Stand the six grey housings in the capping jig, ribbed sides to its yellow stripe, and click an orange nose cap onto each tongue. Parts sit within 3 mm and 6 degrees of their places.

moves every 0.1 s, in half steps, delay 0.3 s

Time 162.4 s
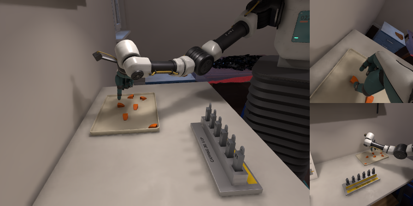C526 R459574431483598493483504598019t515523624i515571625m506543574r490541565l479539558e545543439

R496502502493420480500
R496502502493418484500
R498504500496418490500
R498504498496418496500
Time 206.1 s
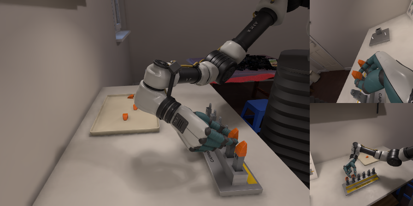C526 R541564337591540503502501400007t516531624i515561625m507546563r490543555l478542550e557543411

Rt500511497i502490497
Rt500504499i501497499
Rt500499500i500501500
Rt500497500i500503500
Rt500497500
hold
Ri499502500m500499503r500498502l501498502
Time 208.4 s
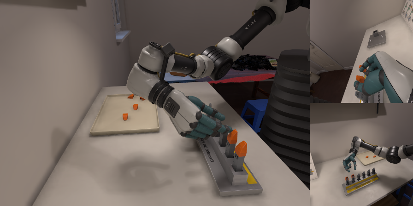C526 R536555338591540502499507400016t515525624i515569625m507544574r490540566l479539559e553539413

R431526586566546492500
R437526590564548492500
R439524596564550492500
R443522600562550492500
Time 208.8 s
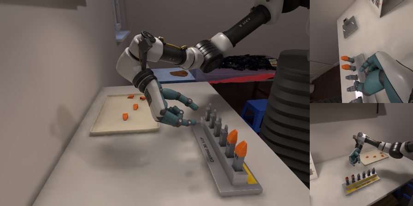C526 R520557354593535491472552419016t515525624i515569625m507544574r490540566l479539559e548535424

R445520604560552494500
R449518604560554496500
R453514606560556496500
R455512605558556498500
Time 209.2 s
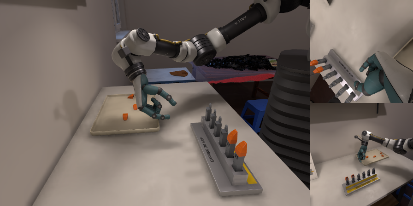C526 R506563373589538474454581463016t515525624i515569625m507544574r490540566l479539559e545531435

R457510605556556502500
R459508603554558504500
R459508601552560508500
R459508601550562512500
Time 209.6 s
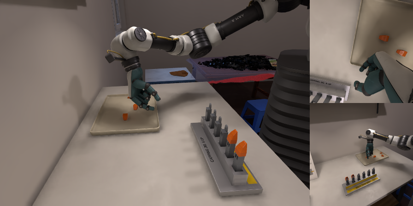C526 R495568394576551459452586519016t515525624i515569625m507544574r490540566l479539559e544527446

R459508599549562516500
R459506599547562521500
R459506601547562525500
R461504597543558529500
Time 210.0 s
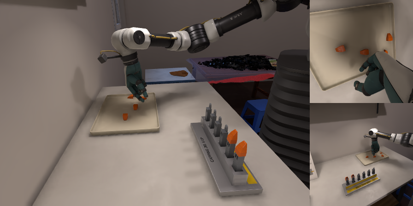C526 R485571415552572454466567566016t515525624i515569625m507544574r490540566l479539559e544523453

R463502589539552531500
R470500573533542527500
R482498553523530521500
R491498532514518514500
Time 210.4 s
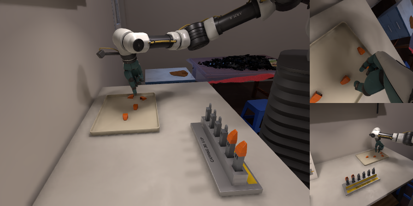C526 R474573436519591464491538592016t515525624i515569625m507544574r490540566l479539559e545521458

R495494520508510510500
R500496508504506504500
R502494504502502502500
hold
